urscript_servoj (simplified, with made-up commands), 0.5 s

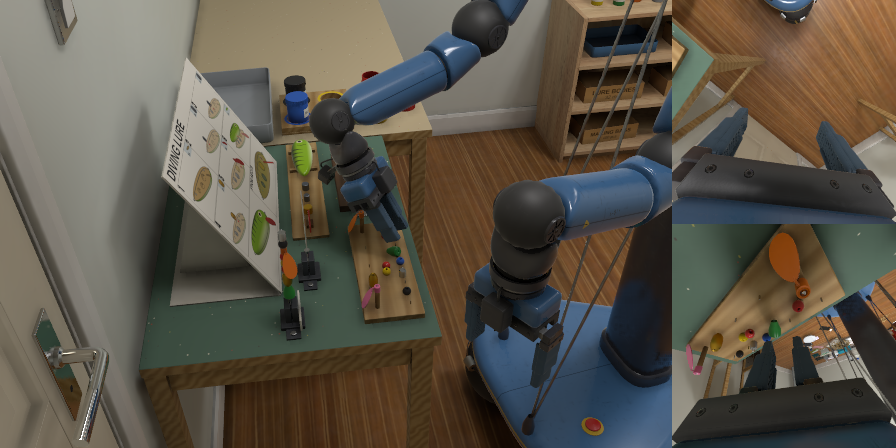R joints -16 31 51 26 -98 -122, 505 9 63, -37 34 -86, -67 -74 0, 25. L joints 22 13 97 0 -110 3, 479 376 132, 0 0 -100, -42 91 0, 94. Torso joints 742. Camera 814 896 814, -18 -77 -62, -96 26 -5
right: servoj([-0.2851, 0.5448, 0.8913, 0.4492, -1.7167, -2.1230])
right: rq_move(186)
left: servoj([0.3842, 0.2298, 1.6895, 0.0031, -1.9211, 0.0552])
left: rq_move(0)
set_torso([0.742])

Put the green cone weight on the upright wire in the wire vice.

right: servoj([-0.2348, 0.5871, 0.7276, 0.6231, -1.6313, -2.0613])
